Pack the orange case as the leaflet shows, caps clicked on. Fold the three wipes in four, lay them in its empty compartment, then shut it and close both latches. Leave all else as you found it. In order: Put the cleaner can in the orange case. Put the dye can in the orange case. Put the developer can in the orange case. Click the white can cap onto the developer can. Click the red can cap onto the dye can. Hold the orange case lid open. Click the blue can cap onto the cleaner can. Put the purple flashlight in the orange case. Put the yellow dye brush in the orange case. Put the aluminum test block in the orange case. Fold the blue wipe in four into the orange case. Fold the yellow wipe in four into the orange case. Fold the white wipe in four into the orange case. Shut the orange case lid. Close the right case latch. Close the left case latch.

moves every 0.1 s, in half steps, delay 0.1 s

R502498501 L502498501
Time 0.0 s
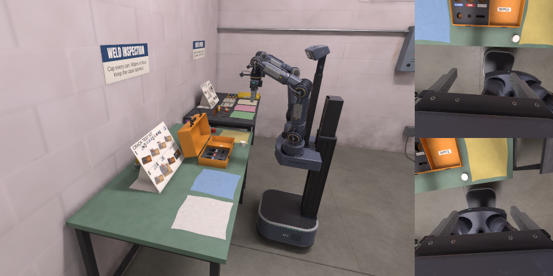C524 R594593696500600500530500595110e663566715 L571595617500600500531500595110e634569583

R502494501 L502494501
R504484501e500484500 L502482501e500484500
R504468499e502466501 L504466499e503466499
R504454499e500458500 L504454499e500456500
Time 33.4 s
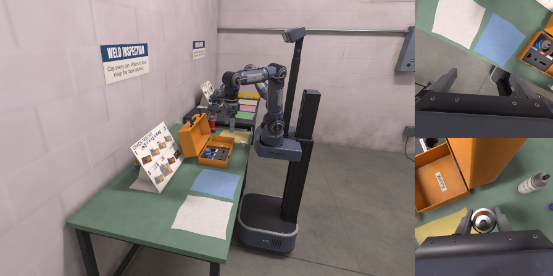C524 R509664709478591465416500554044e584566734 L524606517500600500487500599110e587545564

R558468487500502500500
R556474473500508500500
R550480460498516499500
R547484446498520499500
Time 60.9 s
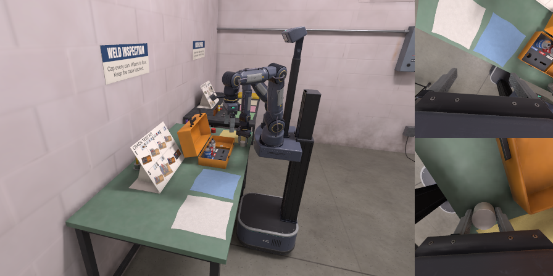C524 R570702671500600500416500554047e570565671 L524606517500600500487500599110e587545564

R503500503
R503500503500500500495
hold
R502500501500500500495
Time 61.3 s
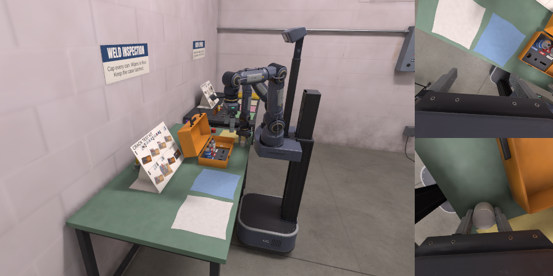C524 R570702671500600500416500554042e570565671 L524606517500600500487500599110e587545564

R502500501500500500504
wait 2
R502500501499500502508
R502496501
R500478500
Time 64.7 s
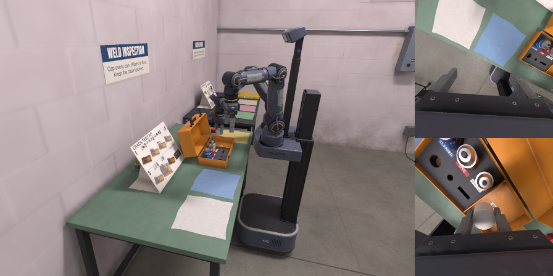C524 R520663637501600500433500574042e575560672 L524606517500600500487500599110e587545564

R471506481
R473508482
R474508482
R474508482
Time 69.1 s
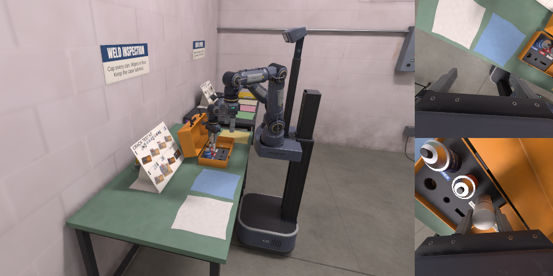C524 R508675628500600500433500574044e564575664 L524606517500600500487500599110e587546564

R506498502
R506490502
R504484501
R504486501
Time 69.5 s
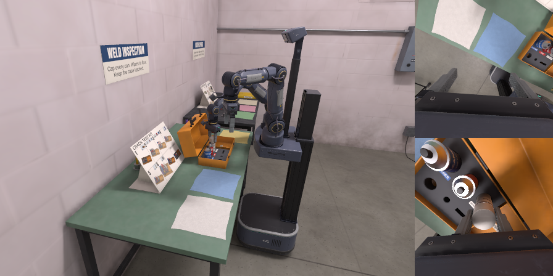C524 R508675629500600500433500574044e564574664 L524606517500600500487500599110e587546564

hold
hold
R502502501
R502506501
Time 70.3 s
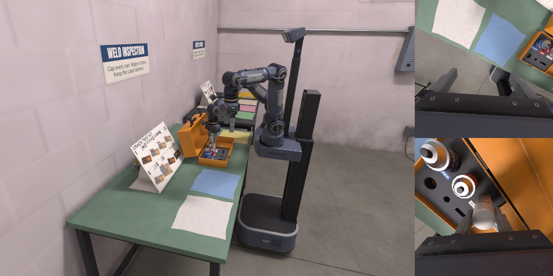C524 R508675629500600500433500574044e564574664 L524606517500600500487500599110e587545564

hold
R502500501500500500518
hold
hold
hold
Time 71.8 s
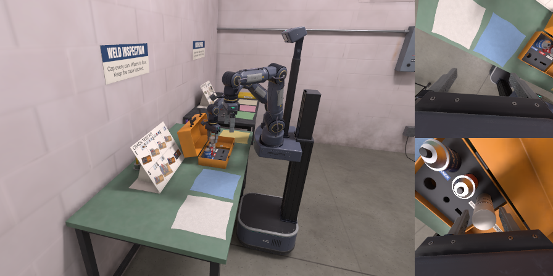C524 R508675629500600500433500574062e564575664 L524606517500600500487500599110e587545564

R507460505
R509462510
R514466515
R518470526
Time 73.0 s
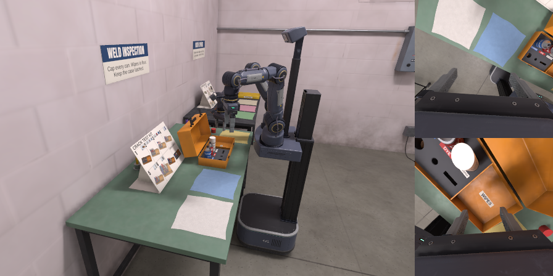C524 R524661655500600500433500574066e579555681 L524606517500600500487500599110e587545564

R524500581500514500500
R520502581500514500503
R519504585500514500500
R517504584500514500505
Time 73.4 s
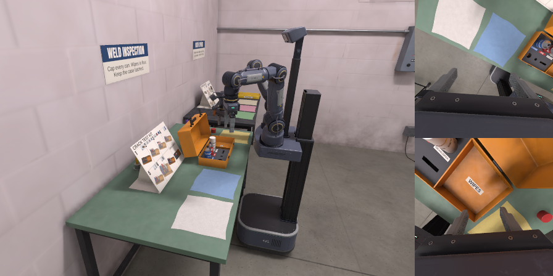C524 R528662672500600500441500581066e583552691 L524606517500600500487500599110e587546564

R516504582501514498500
R514506579501514498500
R509508582500514500500
R503512582500512500500
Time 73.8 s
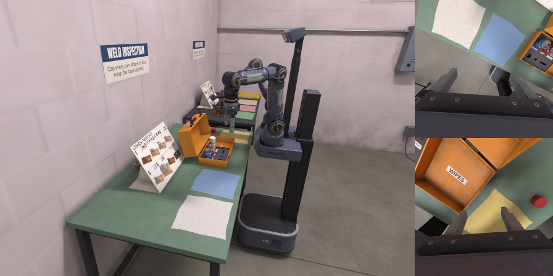C524 R531663690500600500450501587071e586550700 L524606517500600500487500599110e587546564

R495516579
R488520576502502501500
R480524576
R473528575
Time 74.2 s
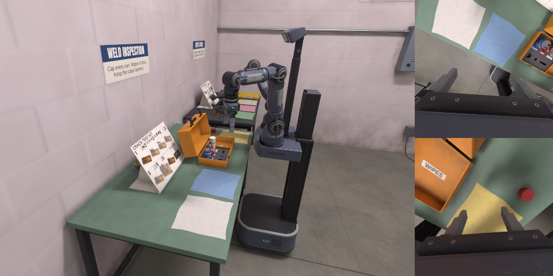C524 R529667705501600500454500589071e585553707 L524606517500600500487500599110e587546564

R471530575
R469530574e465534528
R469530574e465538528
R470530572e468540531
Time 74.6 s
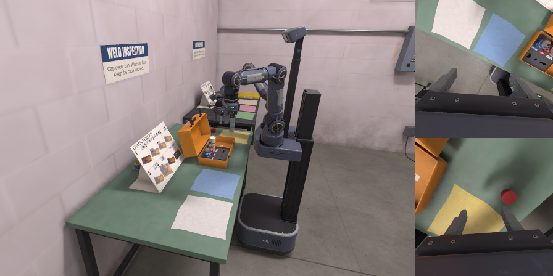C524 R522673721501600500454500589071e578560714 L524606517500600500487500599110e587545564

R469532574e471544534
R471530568e473544533
R485518541e484528520
R497504514e495508507
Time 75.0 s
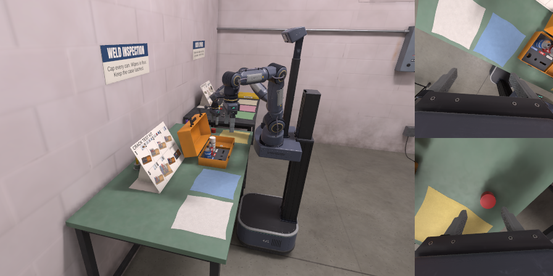C524 R515681738501600500454500589071e571569721 L524606517500600500487500599110e587545564

hold
hold
hold
hold
R502514501
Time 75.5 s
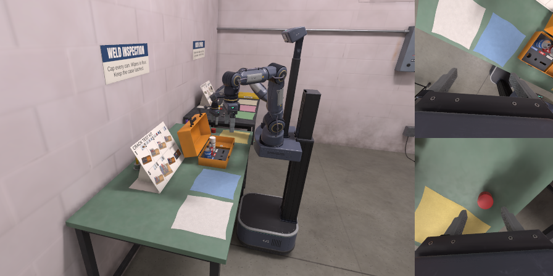C524 R514681739500600500454500589071e570570722 L524606517500600500487500599110e587545564

R499530502500500500497
R499538502
R499538502
R499536502499500502497
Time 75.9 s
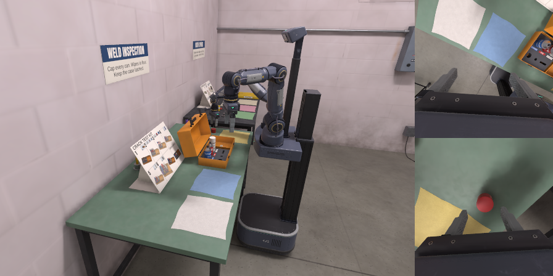C524 R514685739500600500454500589069e568573722 L524606517500600500487500599110e587545564

R499536502
R501536503
R499536502500500500497
R499538502
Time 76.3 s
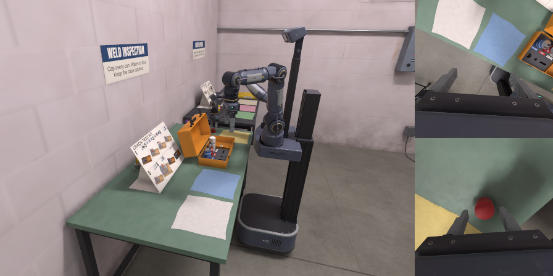C524 R514695739500600500454500589065e565578724 L524606517500600500487500599110e587545564

R501536503
R502520501
hold
hold
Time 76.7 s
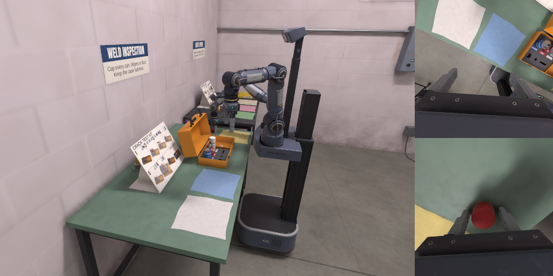C524 R513702739500600500454500589062e562583725 L524606517500600500487500599110e587545564

hold
R502500501500500500497
R502500501500500500496
hold
hold
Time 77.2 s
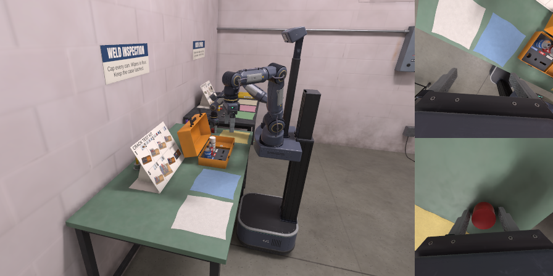C524 R513702739500600500454500589059e562583724 L524606517500600500487500599110e587545564

R502498501500500500497
hold
R502498501500500500497
hold
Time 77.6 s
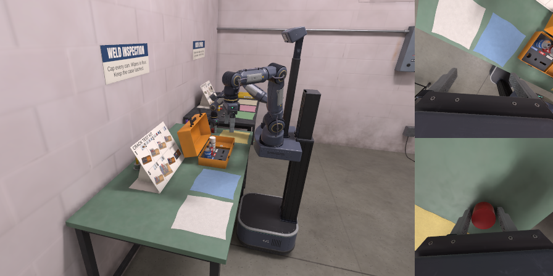C524 R513701739500600500454500589052e562583724 L524606517500600500487500599110e587545564

R502498501499500502497
hold
R502500501500500500497
hold
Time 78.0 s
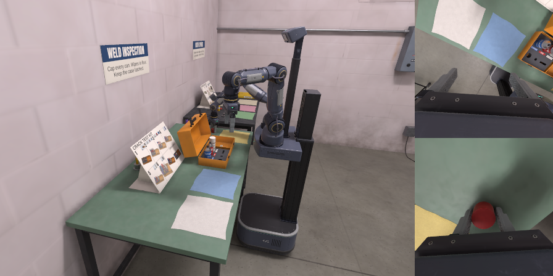C524 R513701739500600500454500589046e562583725 L524606517500600500487500599110e587545564

R502500501500500500497
R502498501
R502498501500500500497
hold
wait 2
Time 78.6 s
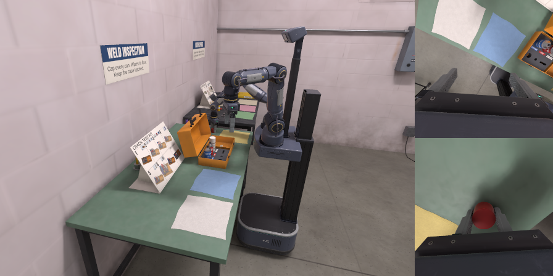C524 R513701739500600500454500589042e562583725 L524606517500600500487500599110e587545564

R503484497
R506466496
R506458496
R506460494
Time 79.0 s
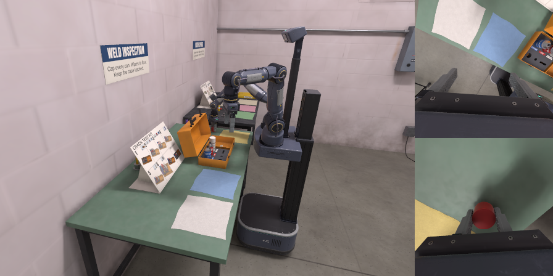C524 R514697739500600500454500589042e563581724 L524606517500600500487500599110e587545564

R510462489
R516460480
R520458469
R525458458
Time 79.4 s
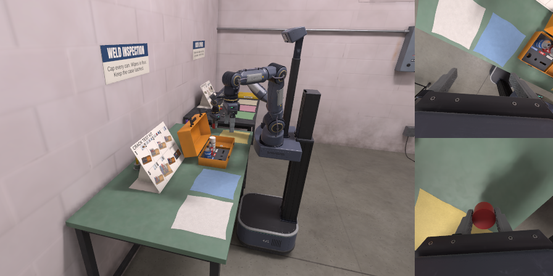C524 R516688735500600500454500589042e567574722 L524606517500600500487500599110e587545564

R531458449
R535456442
R537456437
R537458437
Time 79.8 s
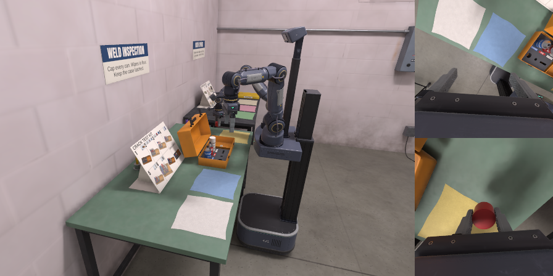C524 R523679724500600500454500589042e574564716 L524606517500600500487500599110e587545564

R535458436e535462461
R534458435
R529462430
R522466427
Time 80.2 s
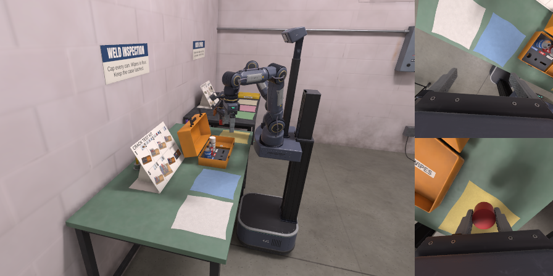C524 R530670709500600500454500589042e582555708 L524606517500600500487500599110e587546564

R514472420500490500500
R505476415500480500500
R496482409498478499500
R491486406498478499500
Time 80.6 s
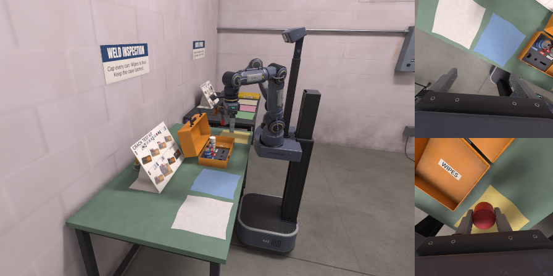C524 R532664691500600500446500584042e587550701 L524606517500600500487500599110e587546564

R487488404500478500500
R487488400500476500500
R486488402498476499500
R485488405498478499500
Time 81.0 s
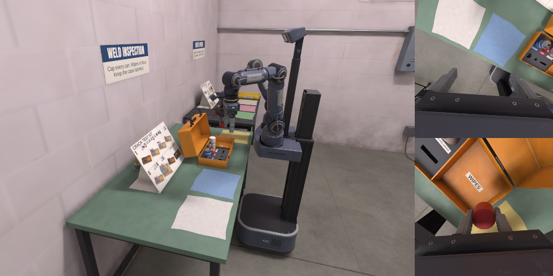C524 R529662669500600500432500573042e584551692 L524606517500600500487500599110e587546564

R482490407499478502500
R480492408499478502500
R475494415500486500500e476522447
R472496422e475526444
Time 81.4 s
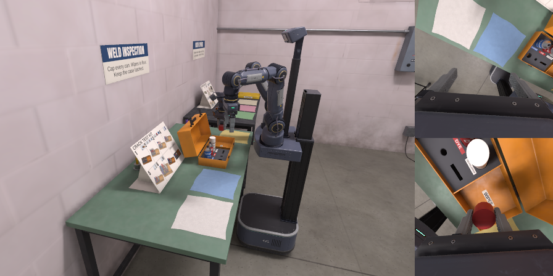C524 R524660649500600500421500561042e580555683 L524606517500600500487500599110e587546564

R468498423
R466500428
R465502430
R463502430
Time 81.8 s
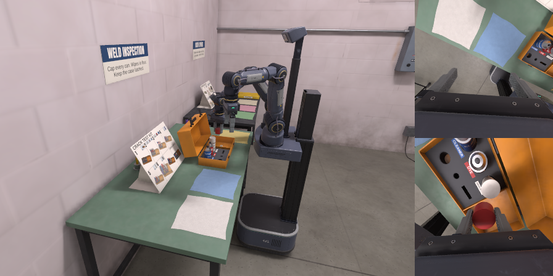C524 R517660632501600500421500561042e574561671 L524606517500600500487500599110e587545564

R465502432
R464504434
R470510453
R474518472
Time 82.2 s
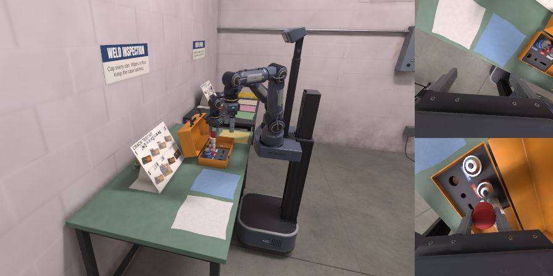C524 R509661617501600500421500561042e568571661 L524606517500600500487500599110e587545564

R476524483
R479524486
R487512493
hold
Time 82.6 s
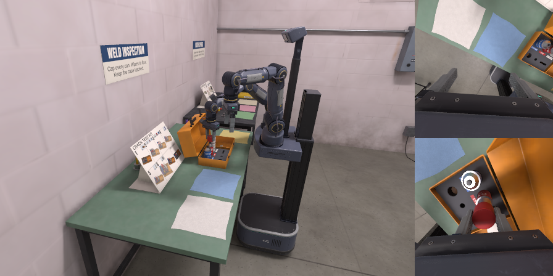C524 R504666613501600500421500561042e564580656 L524606517500600500487500599110e587545564

hold
R504498501
hold
hold
R501504503
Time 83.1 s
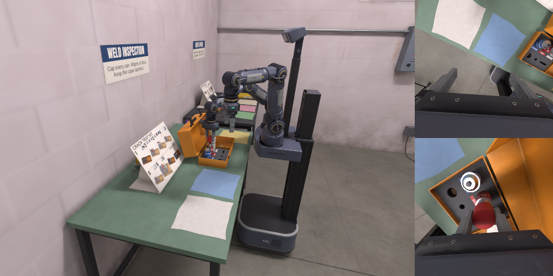C524 R503666613500600500421500561042e563581656 L524606517500600500487500599110e587545564

R501510503
R503514503
R504512501
R502512501
